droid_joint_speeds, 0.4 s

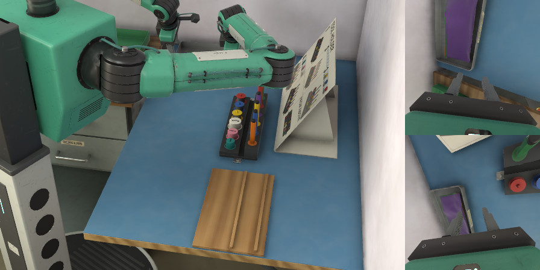R joints 81 35 -90 91 -110 65 -58, 703 -132 127, 35 18 -92, -82 -42 -39, 47. L joints 96 22 -110 99 70 -77 19, 630 81 133, 35 17 -92, -82 -42 -39, 47. Torso joints 639. Base. Camera -767 -1157 1158, 62 49 -60, 62 -78 0

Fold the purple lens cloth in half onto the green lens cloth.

[0.03, 0.33, -0.01, 0.55, 0.06, 0.22, 0.19, 0.48, 0.05, 0.09, 0.06, 0.30, 0.15, -0.08, 0.14, 0.47, 0.000, 0.000, 0.000, 0.000]
